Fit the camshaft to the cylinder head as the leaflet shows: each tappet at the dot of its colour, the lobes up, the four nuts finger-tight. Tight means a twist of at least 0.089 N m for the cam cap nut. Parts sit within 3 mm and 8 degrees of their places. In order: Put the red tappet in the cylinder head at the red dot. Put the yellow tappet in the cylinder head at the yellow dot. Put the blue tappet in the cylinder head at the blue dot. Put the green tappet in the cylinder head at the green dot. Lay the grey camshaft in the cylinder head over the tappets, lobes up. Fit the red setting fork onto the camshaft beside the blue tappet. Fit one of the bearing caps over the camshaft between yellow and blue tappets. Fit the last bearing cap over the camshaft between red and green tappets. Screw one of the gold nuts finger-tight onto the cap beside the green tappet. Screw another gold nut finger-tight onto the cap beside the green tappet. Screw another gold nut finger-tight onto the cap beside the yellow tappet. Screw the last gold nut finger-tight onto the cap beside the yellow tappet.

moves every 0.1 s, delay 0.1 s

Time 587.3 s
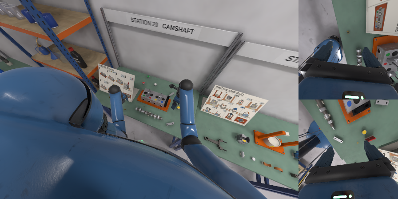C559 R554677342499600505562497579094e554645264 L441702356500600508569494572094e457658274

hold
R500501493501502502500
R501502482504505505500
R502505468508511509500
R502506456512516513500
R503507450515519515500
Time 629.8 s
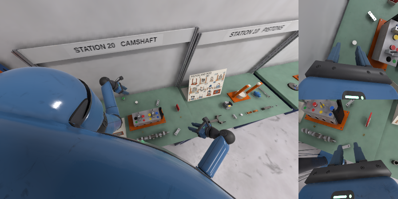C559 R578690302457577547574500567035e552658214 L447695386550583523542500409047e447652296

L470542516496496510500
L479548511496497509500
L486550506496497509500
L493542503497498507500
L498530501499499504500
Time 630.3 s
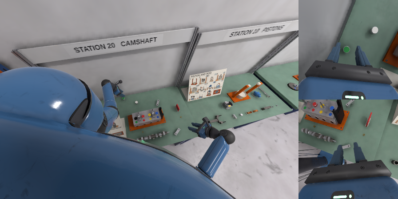C559 R578690302457577547574500567035e552658214 L434719392536592518547499412047e442646309

L500515500
L500505499500500502500
hold
hold
hold
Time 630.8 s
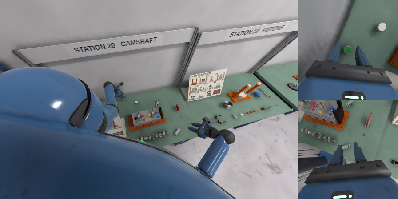C559 R578690302457577547574500567035e552658214 L434725393532593518547500412047e442645311

hold
L501501488500518500500
L502501476500536500500
L504499473500544500500
L506497474499546500500
L507496475499546500500
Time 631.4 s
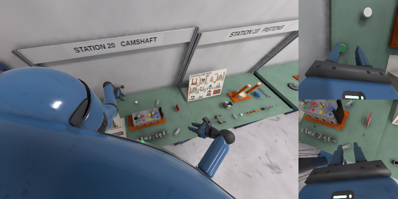C559 R578690302457577547574500567035e552658214 L435725385537593503505501400047e441643313

L506495478500546500500
L506496479500546500500
L505498479499546501500
L503501479499546501500
L500503482500546500500
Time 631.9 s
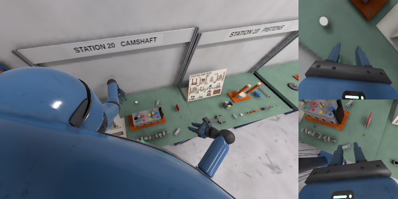C559 R578690302457577547574500567035e552658214 L438723372525593473426500433047e444643315

L497506488500544500500
L494508496499543500500
L491505506499544500500
L490501515500545500500
L491499519500545500500
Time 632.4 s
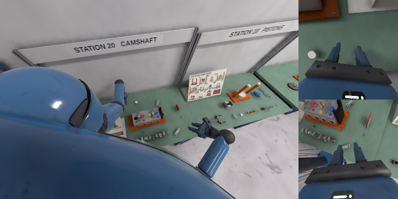C559 R578690302457577547574500567035e552658214 L436726368496593463401500512047e450643316

L492498520500546501500
L493498520501546501500
L493498521501546500500
L493499523500546500500
L493502524500546501500
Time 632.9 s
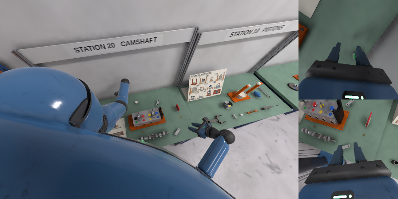C559 R578690302457577547574500567035e552658214 L431725379469593480446500584047e455643316

L495507524500546501500
L496512522500543500500
L498517514500531500500
L499519506501518500460
L500512503501508500460
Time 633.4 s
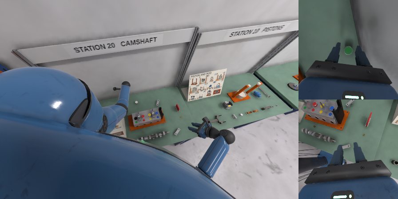C559 R578690302457577547574500567035e552658214 L429730391463593507521501598047e455645313

L500504500500502500460
L500499500500500500460
L500500499500500500470
hold
hold
hold
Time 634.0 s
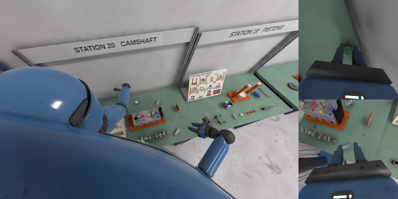C559 R578690302457577547574500567035e552658214 L429733392464593510529500596028e455645313

L500491499501499501500
L501480497501498502500
L504468492502496507500
L508460483503494512500
L515461470503491515500
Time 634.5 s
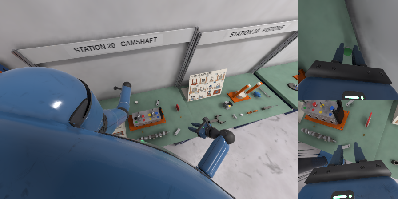C559 R578690301457577547574500567035e552658214 L430723389457589511524500597028e457649307

L521467458502489515500
L527476450501487513500
L531485445501486509500
L533491443500486502500
L534495443499486496500
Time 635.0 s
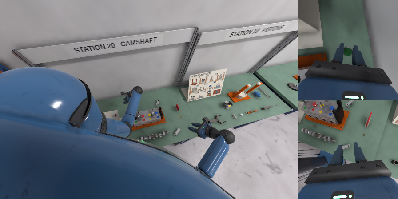C559 R578690302457577547574500567035e552658214 L444709364437578503503499600028e462656286

L536497443500487489500
L538498444501488485500
L536500448501489484500
L531503456501491486500
L521507470501494490500
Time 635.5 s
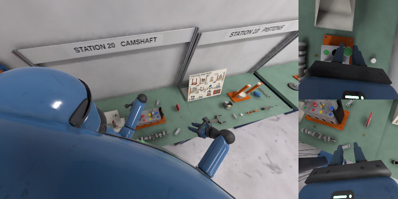C559 R578690302457577547574500567035e552658214 L463708334457590492481499598028e458658267

L512509483500497495500
L505507493500499498500
L502502499500499499500
hold
hold
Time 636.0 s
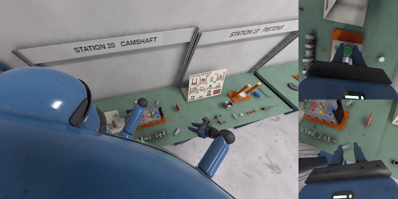C559 R578690301457577547574500567035e552658214 L468711327464593491476500597028e456658260

hold
L499500499
L499501500
L499502500
L500504500
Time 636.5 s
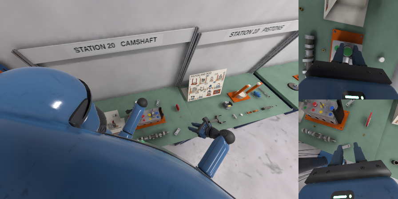C559 R578690302457577547574500567035e552658214 L468711328464593491476500597028e456658260

L500505500
L500505500
L500505500
L500505500
L500505500
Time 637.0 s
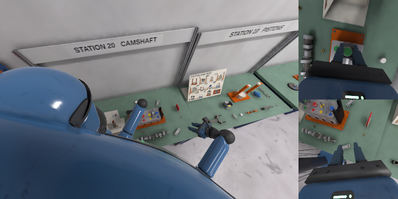C559 R578690302457577547574500567035e552658214 L467714328464593491476500597028e455658260

L500505500
L500504500500500500510
L500501500500500500506
hold
hold
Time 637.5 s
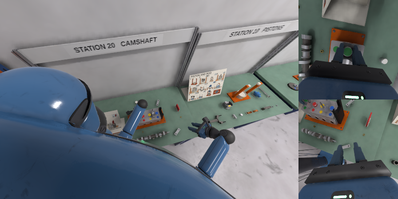C559 R578690302457577547574500567035e552658214 L467716327464593491476500597028e455658260

hold
hold
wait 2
L500493499
L501487495501500499500
L504486485503501497500
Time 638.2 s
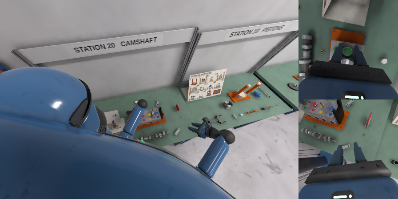C559 R578690302457577547574500567035e552658214 L467714327464593491476500597034e455658260

L508488474505501494496
L517491462507500491500
L526494453508500487500
L537497452506501484500
L547501457503501483500
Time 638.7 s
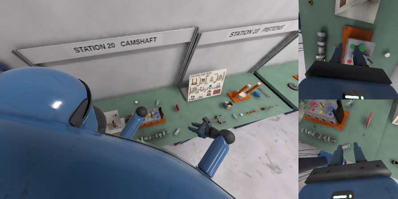C559 R578690302457577547574500567035e552658214 L475709311477597502477492597031e443654244

L553510464499501486500
L553519471496500489500
L547525482496500493500
L537527491497500496500
L523527496
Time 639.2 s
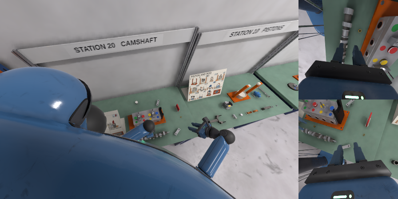C559 R578690301457577547574500567035e552658214 L501715293498600502477497597030e433653251

L510524499499500499500
L502514500
hold
hold
hold
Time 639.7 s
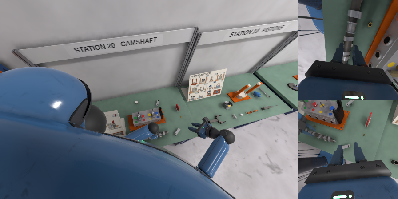C559 R578690302457577547574500567035e552658214 L507725292500600501477499597030e437655255

hold
hold
L502507500
L504515501500500499500
L503518501
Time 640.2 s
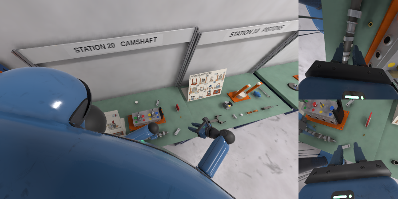C559 R578690302457577547574500567035e552658214 L507726292500600501477499597030e437655255

L500518500499499500500
L495512499
L490505498500500500500
L488502497
L487501496
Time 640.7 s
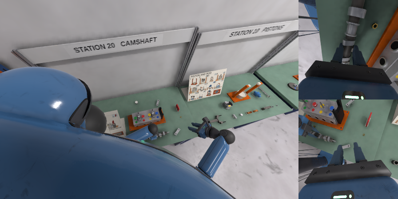C559 R578690301457577547574500567035e552658214 L506734292501600500476500597030e437655255

L490502496
L495503498
L498506499
L499509499
L500508499
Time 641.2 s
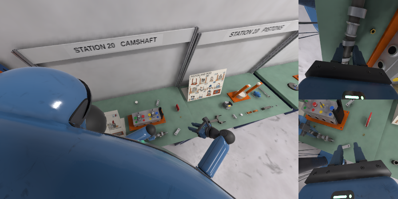C559 R578690302457577547574500567035e552658214 L503734291501600500476500597031e435654254

L500505499
hold
hold
L500500500500500500469
hold
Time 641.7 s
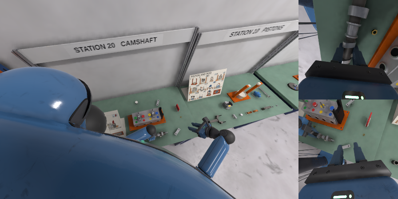C559 R578690302457577547574500567035e552658214 L503736291500600500476500597030e436655254

hold
hold
hold
hold
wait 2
L500491500
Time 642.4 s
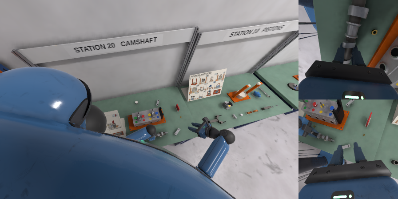C559 R578690302457577547574500567035e552658214 L503736291500600500476500597025e436655254

L500482502501500500500
L498471509504500501500
L496462517507500502500
L494459524510500502500
L493459530513500503500
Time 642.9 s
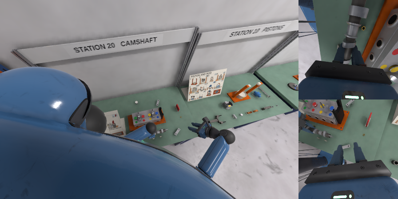C559 R578690301457577547574500567035e552658214 L502724296498600507476493597025e435654253

L492460532512500503500
L493460533510500502500
L492460532507500501500
L492460531
L492461531498500499500
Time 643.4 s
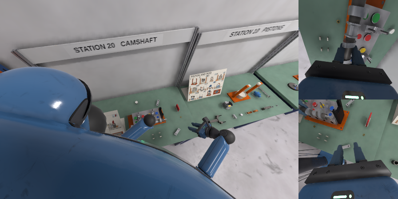C559 R578690301457577547574500567035e552658214 L497704313494597523478476595025e437654250

L493464531494500499500
L493471532492500498500
L493481531492499498500
L494497525492499498500
L496513516492500498500
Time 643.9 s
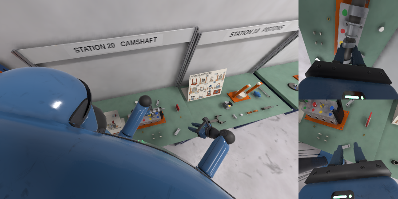C559 R578690301457577547574500567035e552658214 L493691330498600509477490597025e453658258

L497527507494500498500
L499533501496500499500
L500528499498500500500
L501518499
L500506499
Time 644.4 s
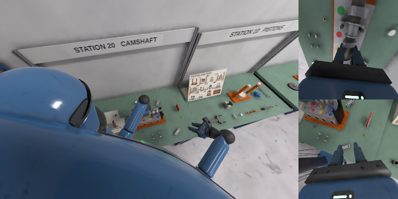C559 R578690301457577547574500567035e552658214 L493708333500600500477500597025e457658262

L500499499
L500496500
hold
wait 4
L501495498
hold
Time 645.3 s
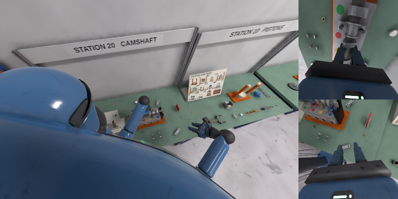C559 R578690301457577547574500567035e552658214 L492709333500600500477500597025e456658262

hold
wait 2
L499497498502500500500
L499498498503500501500
L499500498
L500500500
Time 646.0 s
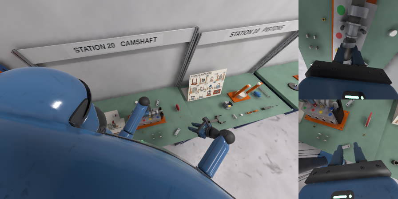C559 R578690301457577547574500567035e552658213 L492710332499600502477498597025e455658260

L500501499
L500501500
L500501499
L501501498
hold
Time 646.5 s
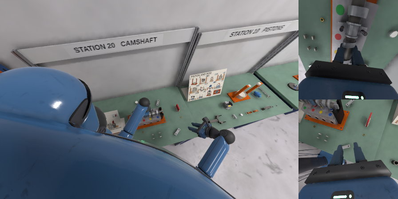C559 R578690301457577547574500567035e552658213 L492712333499600503476497597025e456658260

hold
hold
L500496499500500500500
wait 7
L500499499500500500517
hold
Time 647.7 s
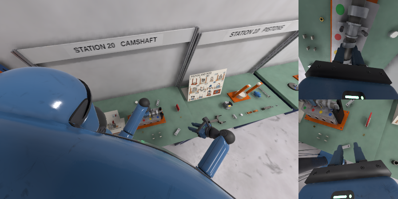C559 R578690301457577547574500567035e552658214 L492713333499600503476497597025e455658260

hold
hold
hold
hold
hold
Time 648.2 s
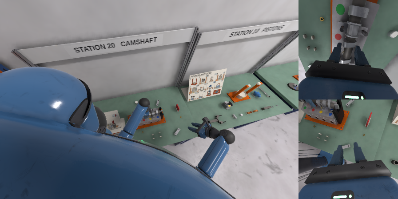C559 R578690302457577547574500567035e552658214 L492713333499600503476497597042e455658261

hold
L500498500
L500492499500501500500
L503484500
L511477503500498500500
L520475507500492501500
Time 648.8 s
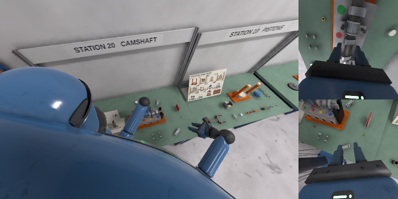C559 R578690302457577547574500567035e552658214 L493708333499600503476497597042e456658261

L531479511499476502500
L541485514498460503500
L544491514496452503500
L543495513493450501536
L541497511490450498500
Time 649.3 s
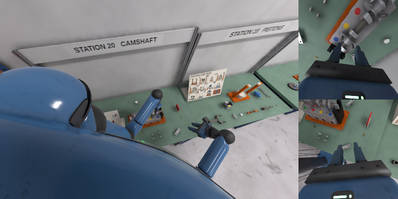C559 R578690302457577547574500567035e552658214 L513699339494600497423498564042e467657277

L540498509489451496500
L538499509488453494500
L537499509486454493500
L538498510485455492500
L538498511486456491500
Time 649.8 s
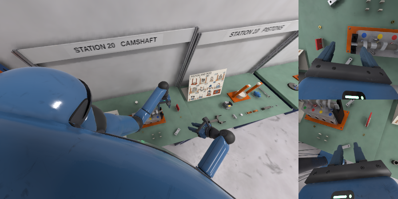C559 R578690302457577547574500567035e552658214 L535699345515596476403509478078e479652294

L538499512487456490500
L538499513487456490500
L539500514488456490500
L539503515489455490500
L539508517491455490500
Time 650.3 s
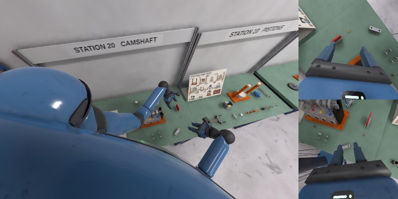C559 R578690302457577547574500567035e552658214 L557699352550584481454507412078e481649298

L538513518494456491500
L534523516496462493500
L527531514498470495500
L515531509500482497500
L505526504
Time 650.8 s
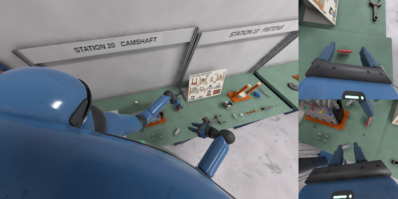C559 R578690302457577547574500567035e552658214 L575710360563577512520499402078e484650295

L500515501
L498505500
hold
hold
hold
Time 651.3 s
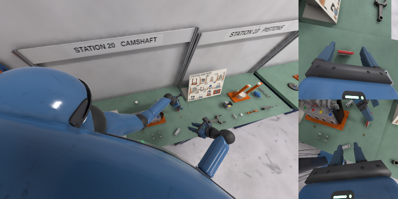C559 R578690302457577547574500567035e552658214 L575716360563576514523500403078e486649296

hold
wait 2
L500500500
hold
hold
L499512502500499500500
